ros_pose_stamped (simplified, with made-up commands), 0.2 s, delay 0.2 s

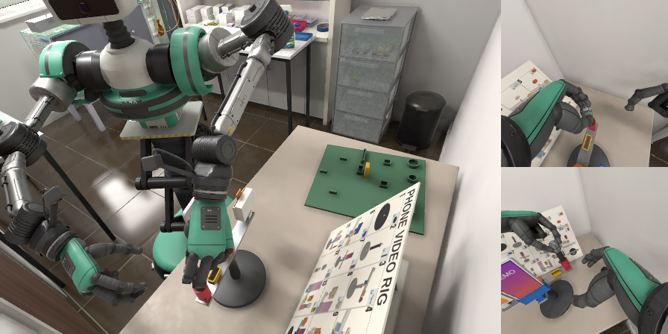R 610 163 212, -31 70 -64, 92 40 -1, 72, tips 14 3 124, 24 90 126, 6 91 125, -10 40 66, -21 39 60. L 628 289 249, 18 -39 -90, -95 -32 -5, 19, tips 16 -30 124, 24 -62 125, 7 -64 125, -10 -43 56, -22 -42 51. Base. Camera 869 475 721, -72 -14 -68, -7 99 -12
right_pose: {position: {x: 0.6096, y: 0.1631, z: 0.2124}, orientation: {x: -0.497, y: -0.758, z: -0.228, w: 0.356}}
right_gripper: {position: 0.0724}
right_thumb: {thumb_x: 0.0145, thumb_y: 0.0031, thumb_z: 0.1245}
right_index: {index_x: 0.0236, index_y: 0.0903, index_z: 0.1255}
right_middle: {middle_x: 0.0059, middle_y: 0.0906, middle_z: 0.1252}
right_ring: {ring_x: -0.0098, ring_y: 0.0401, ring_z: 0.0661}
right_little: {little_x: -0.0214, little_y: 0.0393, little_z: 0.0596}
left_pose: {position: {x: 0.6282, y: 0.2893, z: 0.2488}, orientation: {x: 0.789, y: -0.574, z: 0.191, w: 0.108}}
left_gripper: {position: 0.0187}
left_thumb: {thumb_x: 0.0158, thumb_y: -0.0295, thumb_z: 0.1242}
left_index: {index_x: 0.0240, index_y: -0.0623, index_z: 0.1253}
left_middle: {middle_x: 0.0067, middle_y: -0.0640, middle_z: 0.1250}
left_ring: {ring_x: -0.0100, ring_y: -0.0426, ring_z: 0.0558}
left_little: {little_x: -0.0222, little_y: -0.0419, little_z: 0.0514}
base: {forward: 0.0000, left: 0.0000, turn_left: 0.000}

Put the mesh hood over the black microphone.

right_pose: {position: {x: 0.6105, y: 0.1636, z: 0.2119}, orientation: {x: -0.497, y: -0.758, z: -0.228, w: 0.356}}
right_thumb: {thumb_x: 0.0142, thumb_y: 0.0032, thumb_z: 0.1244}
right_index: {index_x: 0.0236, index_y: 0.0905, index_z: 0.1255}
right_middle: {middle_x: 0.0058, middle_y: 0.0908, middle_z: 0.1252}
right_ring: {ring_x: -0.0095, ring_y: 0.0402, ring_z: 0.0657}
right_little: {little_x: -0.0207, little_y: 0.0393, little_z: 0.0588}
left_pose: {position: {x: 0.6280, y: 0.2898, z: 0.2439}, orientation: {x: 0.790, y: -0.573, z: 0.187, w: 0.109}}
left_gripper: {position: 0.0037}
left_thumb: {thumb_x: 0.0168, thumb_y: -0.0551, thumb_z: 0.1144}
left_index: {index_x: 0.0219, index_y: -0.0506, index_z: 0.1214}
left_middle: {middle_x: 0.0059, middle_y: -0.0505, middle_z: 0.1195}
left_ring: {ring_x: -0.0102, ring_y: -0.0428, ring_z: 0.0555}
left_little: {little_x: -0.0212, little_y: -0.0419, little_z: 0.0504}
base: {forward: -0.0001, left: 0.0000, turn_left: 0.000}
